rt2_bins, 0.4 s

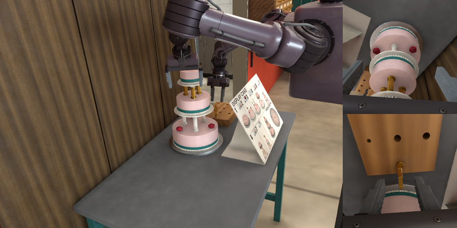R 611 -264 135, -4 26 -96, -99 -16 0, 44. L 506 144 365, 14 -23 -96, 85 53 0, 110. Base. Camera -124 955 696, 61 -68 -40, -77 -63 -10

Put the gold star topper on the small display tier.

0 128 128 127 127 128 128 154 123 136 122 129 128 123 1 128 128 128
